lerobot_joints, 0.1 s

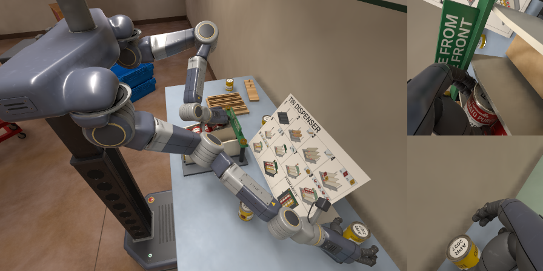R joints -5 49 81 57 -158 32 168, 684 -456 89, 83 30 -47, 34 -94 0, 81, tips 15 -1 125, 23 95 126, 7 95 125, -10 40 66, -22 39 59. L joints -3 91 -128 105 54 -99 107, 402 94 108, 4 57 -82, -100 0 -6, 47, tips 14 -14 124, 23 -76 125, 6 -75 125, -10 -43 56, -22 -42 51. Torso joints 671. Base. Camera 247 -596 720, 9 71 -69, 98 -17 -5
{"right_j1.pos": -5.3, "right_j2.pos": 49.0, "right_j3.pos": 81.0, "right_j4.pos": 56.5, "right_j5.pos": -157.5, "right_j6.pos": 31.9, "right_j7.pos": 168.2, "right_grip.pos": 84, "right_thumb_x.pos": 14.9, "right_thumb_y.pos": -1.3, "right_thumb_z.pos": 124.6, "right_index_x.pos": 23.3, "right_index_y.pos": 94.5, "right_index_z.pos": 125.7, "right_middle_x.pos": 6.6, "right_middle_y.pos": 94.9, "right_middle_z.pos": 125.2, "right_ring_x.pos": -10.0, "right_ring_y.pos": 40.5, "right_ring_z.pos": 66.3, "right_little_x.pos": -21.7, "right_little_y.pos": 38.9, "right_little_z.pos": 59.2, "left_j1.pos": -3.2, "left_j2.pos": 90.8, "left_j3.pos": -128.0, "left_j4.pos": 104.5, "left_j5.pos": 53.8, "left_j6.pos": -98.7, "left_j7.pos": 107.1, "left_grip.pos": 49, "left_thumb_x.pos": 13.7, "left_thumb_y.pos": -14.0, "left_thumb_z.pos": 124.0, "left_index_x.pos": 23.5, "left_index_y.pos": -76.0, "left_index_z.pos": 125.3, "left_middle_x.pos": 6.3, "left_middle_y.pos": -75.4, "left_middle_z.pos": 125.4, "left_ring_x.pos": -10.4, "left_ring_y.pos": -42.8, "left_ring_z.pos": 56.0, "left_little_x.pos": -22.1, "left_little_y.pos": -42.1, "left_little_z.pos": 50.5, "t1.pos": 671.1, "forward.pos": 0.0, "left.pos": 0.0, "turn_left.pos": 0.0}

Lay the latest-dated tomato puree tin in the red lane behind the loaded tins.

{"right_j1.pos": -5.1, "right_j2.pos": 48.8, "right_j3.pos": 80.9, "right_j4.pos": 56.2, "right_j5.pos": -157.1, "right_j6.pos": 31.7, "right_j7.pos": 167.8, "right_grip.pos": 84, "right_thumb_x.pos": 14.5, "right_thumb_y.pos": -1.5, "right_thumb_z.pos": 124.5, "right_index_x.pos": 23.2, "right_index_y.pos": 94.7, "right_index_z.pos": 125.7, "right_middle_x.pos": 6.6, "right_middle_y.pos": 95.0, "right_middle_z.pos": 125.3, "right_ring_x.pos": -10.0, "right_ring_y.pos": 40.5, "right_ring_z.pos": 66.3, "right_little_x.pos": -21.4, "right_little_y.pos": 38.9, "right_little_z.pos": 59.2, "left_j1.pos": -1.8, "left_j2.pos": 88.7, "left_j3.pos": -126.5, "left_j4.pos": 104.4, "left_j5.pos": 51.5, "left_j6.pos": -100.4, "left_j7.pos": 105.9, "left_grip.pos": 33, "left_thumb_x.pos": 16.7, "left_thumb_y.pos": -37.0, "left_thumb_z.pos": 120.0, "left_index_x.pos": 22.3, "left_index_y.pos": -64.7, "left_index_z.pos": 123.4, "left_middle_x.pos": 6.0, "left_middle_y.pos": -63.8, "left_middle_z.pos": 122.2, "left_ring_x.pos": -10.6, "left_ring_y.pos": -43.1, "left_ring_z.pos": 56.0, "left_little_x.pos": -21.8, "left_little_y.pos": -42.1, "left_little_z.pos": 50.5, "t1.pos": 673.0, "forward.pos": 0.0, "left.pos": 0.0, "turn_left.pos": 0.0}
